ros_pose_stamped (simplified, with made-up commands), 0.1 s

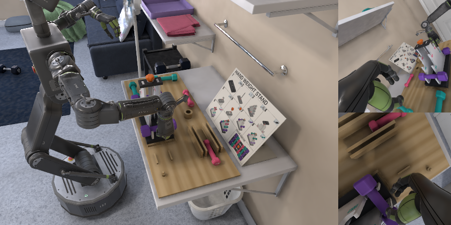R 337 -514 132, -5 74 -67, 5 -67 -74, 33, tips 15 23 124, 24 71 126, 6 71 126, -10 40 66, -21 39 60. L 377 60 359, 22 -41 -88, -40 79 -47, 33, tips 15 -22 124, 24 -71 125, 6 -70 125, -10 -41 65, -21 -39 59. Base. Camera -66 -1242 953, 39 64 -66, 85 -53 -1
right_pose: {position: {x: 0.3368, y: -0.5144, z: 0.1324}, orientation: {x: -0.914, y: -0.033, z: 0.011, w: 0.403}}
right_gripper: {position: 0.0328}
right_thumb: {thumb_x: 0.0151, thumb_y: 0.0232, thumb_z: 0.1240}
right_index: {index_x: 0.0242, index_y: 0.0711, index_z: 0.1257}
right_middle: {middle_x: 0.0063, middle_y: 0.0710, middle_z: 0.1257}
right_ring: {ring_x: -0.0097, ring_y: 0.0399, ring_z: 0.0659}
right_little: {little_x: -0.0214, little_y: 0.0389, little_z: 0.0597}
left_pose: {position: {x: 0.3766, y: 0.0604, z: 0.3588}, orientation: {x: -0.228, y: 0.944, z: -0.234, w: 0.058}}
left_gripper: {position: 0.0333}
left_thumb: {thumb_x: 0.0148, thumb_y: -0.0224, thumb_z: 0.1240}
left_index: {index_x: 0.0238, index_y: -0.0709, index_z: 0.1252}
left_middle: {middle_x: 0.0060, middle_y: -0.0704, middle_z: 0.1252}
left_ring: {ring_x: -0.0104, ring_y: -0.0407, ring_z: 0.0655}
left_little: {little_x: -0.0211, little_y: -0.0393, little_z: 0.0593}
base: {forward: 0.0000, left: 0.0000, turn_left: 0.000}

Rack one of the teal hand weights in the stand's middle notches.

right_pose: {position: {x: 0.3365, y: -0.5183, z: 0.1449}, orientation: {x: -0.928, y: -0.140, z: 0.049, w: 0.341}}
right_thumb: {thumb_x: 0.0143, thumb_y: 0.0228, thumb_z: 0.1235}
right_index: {index_x: 0.0242, index_y: 0.0718, index_z: 0.1258}
right_middle: {middle_x: 0.0063, middle_y: 0.0709, middle_z: 0.1257}
right_ring: {ring_x: -0.0097, ring_y: 0.0398, ring_z: 0.0659}
right_little: {little_x: -0.0210, little_y: 0.0390, little_z: 0.0591}
left_pose: {position: {x: 0.3764, y: 0.0604, z: 0.3588}, orientation: {x: -0.227, y: 0.944, z: -0.234, w: 0.058}}
left_gripper: {position: 0.0334}
left_thumb: {thumb_x: 0.0147, thumb_y: -0.0226, thumb_z: 0.1240}
left_index: {index_x: 0.0237, index_y: -0.0710, index_z: 0.1252}
left_middle: {middle_x: 0.0060, middle_y: -0.0702, middle_z: 0.1252}
left_ring: {ring_x: -0.0104, ring_y: -0.0407, ring_z: 0.0651}
left_little: {little_x: -0.0207, little_y: -0.0392, little_z: 0.0592}
